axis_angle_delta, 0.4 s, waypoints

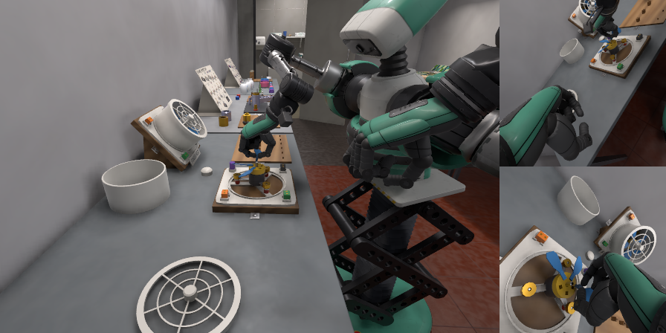R 437 4 947, -9 -21 -97, 96 -29 -2, 0, tips 18 35 107, 19 54 107, 7 44 66, -10 42 59, -22 41 53. L 307 358 1048, 0 0 -100, -81 58 0, 4, tips 17 -33 106, 18 -60 108, 7 -43 74, -10 -40 66, -21 -39 60. Camera 523 656 1237, -9 -90 -43, -99 11 -1

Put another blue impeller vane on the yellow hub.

right position: 0.1 -0.1 -0.2; rotation: -0.12 0.96 0.24 6.5; thumb: 0.0 0.3 -0.2; index: 0.0 -0.2 -0.1; middle: 0.0 0.0 0.1; ring: 0.0 -0.1 0.1; little: 0.1 0.0 0.1
left position: 0.0 -0.1 0.0; rotation: 0.12 0.91 -0.40 0.2; gripper: 0.3; thumb: 0.0 0.1 0.0; index: 0.0 0.0 0.0; middle: 0.0 0.0 0.0; ring: 0.0 0.0 0.0; little: -0.1 0.0 -0.1
